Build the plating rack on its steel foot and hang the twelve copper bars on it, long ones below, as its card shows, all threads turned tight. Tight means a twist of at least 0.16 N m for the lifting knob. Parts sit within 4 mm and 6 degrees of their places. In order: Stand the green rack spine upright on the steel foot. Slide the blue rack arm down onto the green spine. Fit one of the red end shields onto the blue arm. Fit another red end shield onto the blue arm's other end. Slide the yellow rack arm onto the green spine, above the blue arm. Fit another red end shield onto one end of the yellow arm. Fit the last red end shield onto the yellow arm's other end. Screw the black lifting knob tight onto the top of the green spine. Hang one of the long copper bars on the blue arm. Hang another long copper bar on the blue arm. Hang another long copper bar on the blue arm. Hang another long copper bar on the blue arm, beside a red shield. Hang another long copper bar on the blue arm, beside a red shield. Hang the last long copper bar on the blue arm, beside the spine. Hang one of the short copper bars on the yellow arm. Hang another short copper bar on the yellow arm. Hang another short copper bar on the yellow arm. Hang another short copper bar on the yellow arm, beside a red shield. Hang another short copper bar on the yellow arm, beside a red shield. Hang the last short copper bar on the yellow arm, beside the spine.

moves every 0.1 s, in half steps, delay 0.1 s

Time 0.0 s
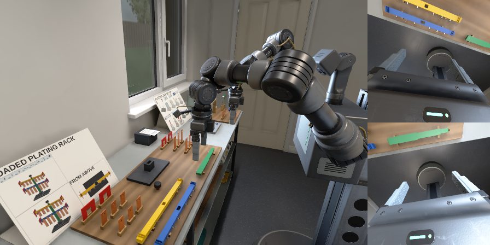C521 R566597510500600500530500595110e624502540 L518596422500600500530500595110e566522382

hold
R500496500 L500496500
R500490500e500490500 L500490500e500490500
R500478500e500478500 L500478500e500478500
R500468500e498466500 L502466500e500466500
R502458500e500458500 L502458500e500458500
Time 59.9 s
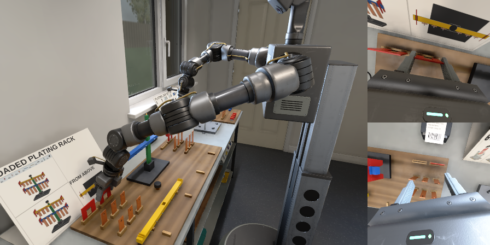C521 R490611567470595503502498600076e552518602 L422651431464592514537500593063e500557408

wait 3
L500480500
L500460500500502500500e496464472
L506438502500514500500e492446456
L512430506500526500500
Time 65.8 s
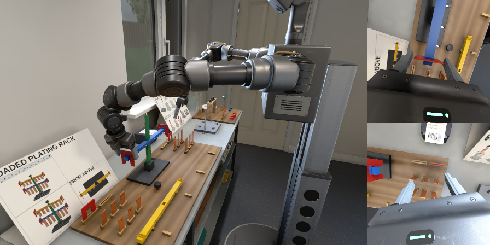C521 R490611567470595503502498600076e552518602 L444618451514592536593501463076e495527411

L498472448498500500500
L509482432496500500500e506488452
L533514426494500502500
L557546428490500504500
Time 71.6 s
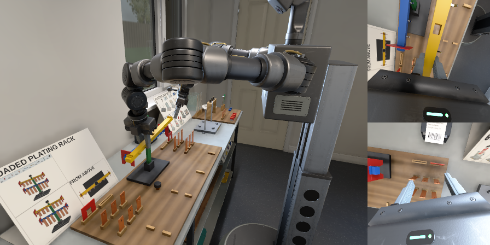C521 R490611567470595503502498600076e552518602 L464599444509597524593501463022e502513387

L459420586500502500500
L453430590
L445450590494500502500
L441468588490498504500
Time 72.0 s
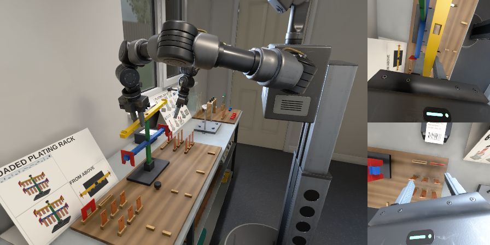C521 R490611567470595503502498600076e552518602 L456583460509597524593500463022e498504405

L443490578486500506500
L452504562486500506500
L464510542488500506500
L476510524
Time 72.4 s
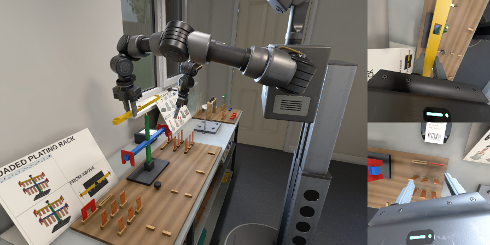C521 R490612567470595503502498600076e552518602 L445580476507598516593499463022e498504437

L486506510496500504500
hold
hold
hold
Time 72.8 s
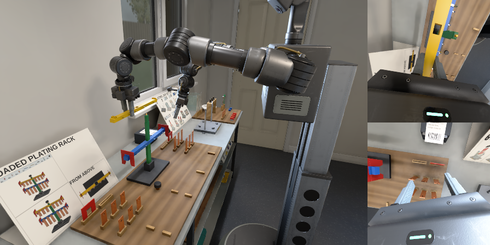C521 R490611567470595503502498600076e552518602 L442581479504599512593500463022e500508448

L502498500502500498500
hold
hold
hold
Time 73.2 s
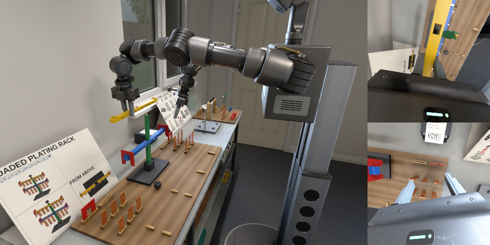C521 R490611567470595503502498600076e552518602 L442581479505599512593500463022e500508448

hold
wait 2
L516500494
L532500486
L552498478e485466390
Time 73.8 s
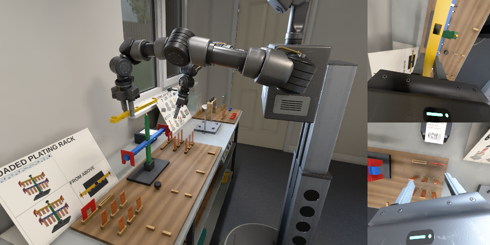C521 R490612567470595503502498600076e552518602 L443582479505599512593500463022e500507447

L560498474e491466386
L548510482
L528524492
L510530500
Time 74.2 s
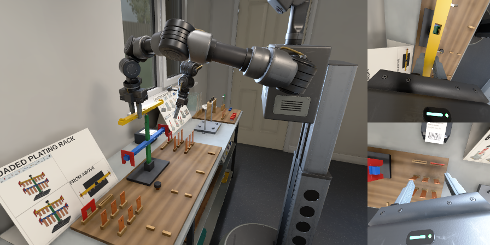C521 R490611566470595503502498600076e552518602 L452583474504599512593501464022e497502428

L502526502
L500516500
L502506498
hold
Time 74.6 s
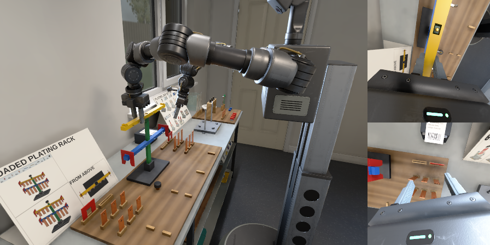C521 R490612567470595503502498600076e552518602 L453588475505599512593500463022e497505426

hold
hold
hold
L500508500
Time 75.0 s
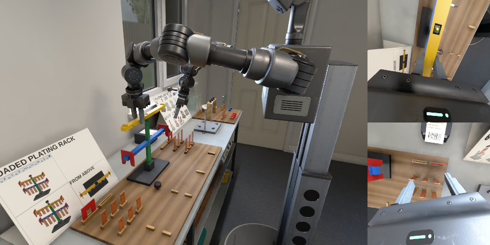C521 R490611567470595503502498600076e552518602 L454588474505599512593500463022e497505426

L502518500
L502524500
L502522500
L502518500
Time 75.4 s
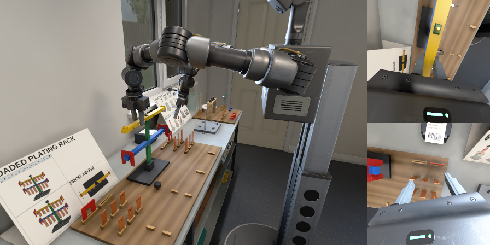C521 R490611567470595503502498600076e552518602 L454591474505599512593500463022e496507426

L502512500
hold
L500500500
hold
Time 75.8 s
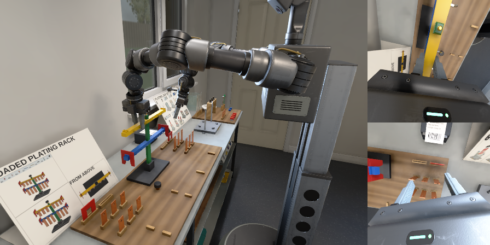C521 R490611567470595503502498600076e552518602 L454594474505599512593500463022e496509426

hold
hold
L502500500500500500512
hold
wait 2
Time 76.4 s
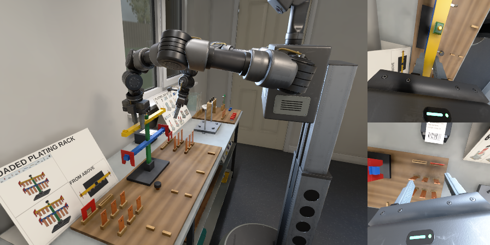C521 R490611567470595503502498600076e552518602 L454594474505599512593500463027e496509426

hold
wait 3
L500482500500500500540
L500462496500500500540
L494438482504494502540
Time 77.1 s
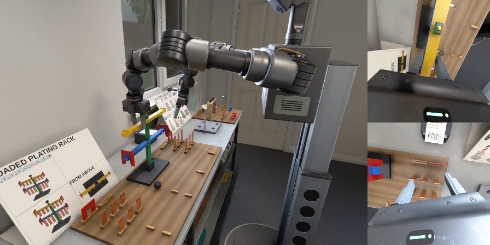C521 R490611567470595503502498600076e552518602 L454594474505599512593500463034e496509426

L490432460506486504540
L479456432512474504529
L473490414516466506500
L469516404518462506500e509522382
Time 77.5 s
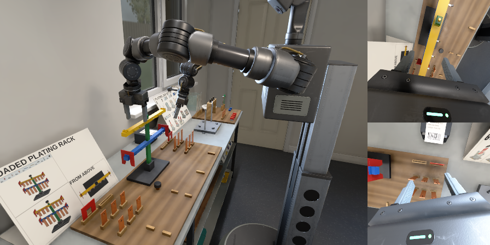C521 R490611567470595502502498600076e552518602 L452582468502599517596503472077e497503416

L467526410516462506500
L469530418516460506500
L471534424516460506500
L471536428518460508500
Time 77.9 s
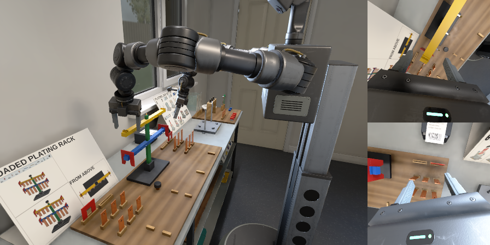C521 R490611567470595503502498600076e552518602 L446587450492596527600509498078e500509394

L469542430516460508500
L469548434516460506500
L470552438516460506500
L472556442516460508500
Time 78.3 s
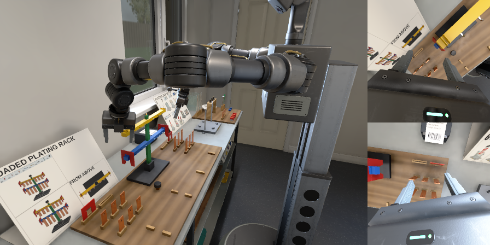C521 R490611567470595503502498600076e552518602 L440595437479592533596512526078e504518379

L472556446516462508500e526546454
L474562448516462508500e522542462
L472564452516462508500e520546470
L474568456516460508500
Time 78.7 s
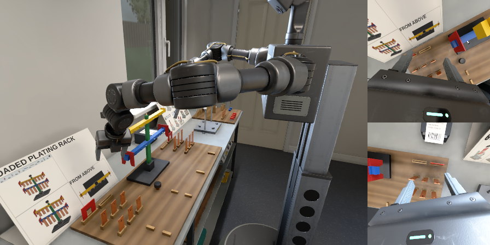C521 R490611567470595503502498600076e552518602 L434606426466587536585512552078e509527370

L472572458516460506500
L472574460516460506500
L474578462516460506500
L476576464514460508500
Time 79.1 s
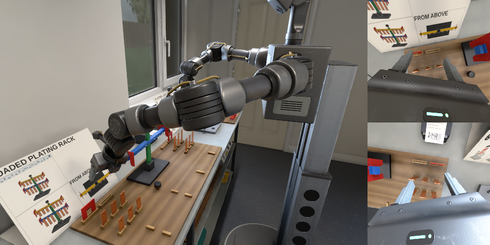C521 R490611567470595503502498600076e552518602 L429620417453582534567508574078e512538367

L476574466514462508500
L478564470512468506500
L482556476510474506500
L488540484508480504500
